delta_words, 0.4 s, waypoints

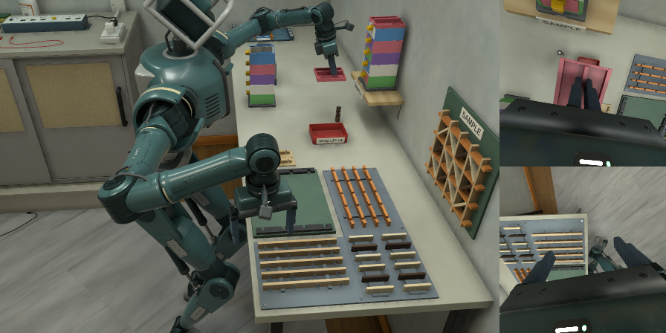R 20 714 739, 0 100 0, -96 1 -26, 110. L 286 702 1537, 27 96 0, 2 0 -100, 7. Base. Camera 960, -1 59 81, 100 1 0

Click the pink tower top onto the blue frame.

R right 0 tipaway 0 L left 117 up 8 away 98 tipleft 1 close 3 B500500500
